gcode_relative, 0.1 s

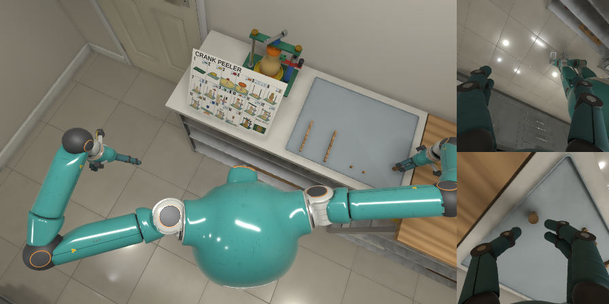R 182 -732 88, 1 0 -100, -35 94 0, 37, tips 0 -28 146, 12 26 146, -12 27 147. L 232 430 277, 0 0 -100, 0 -100 0, 126, tips 0 75 145, 12 -74 147, -12 -74 147. Base. Camera -26 57 1131, 30 -3 -95, -9 -100 0

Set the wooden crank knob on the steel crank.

T1 G91 G1 X-1.4 Y-0.3 Z-0.9 A0.6 B-0.1 C-0.5 S37.1
